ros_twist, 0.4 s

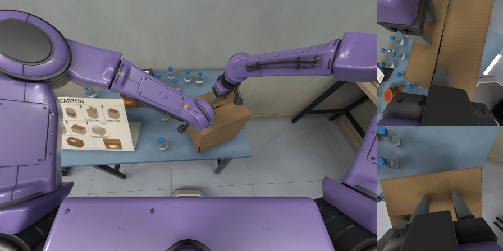R 555 -139 250, 22 12 -97, 48 -88 0, 56. L 461 -71 247, 55 -21 -81, -80 -42 -43, 0. Base. Head 0 60. Camera 115 -1 757, 50 0 -87, 0 -100 0

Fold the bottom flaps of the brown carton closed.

right_twist: {linear: {x: 0.007, y: 0.004, z: 0.035}, angular: {x: 0.00, y: 0.00, z: 0.00}}
right_gripper: {position: 0.056}
left_twist: {linear: {x: 0.000, y: 0.000, z: 0.000}, angular: {x: 0.00, y: 0.00, z: 0.00}}
left_gripper: {position: 0.000}
cmd_vel: {linear: {x: 0.000, y: 0.000}, angular: {z: 0.000}}
head: {pan: 0.00, tilt: 0.00}
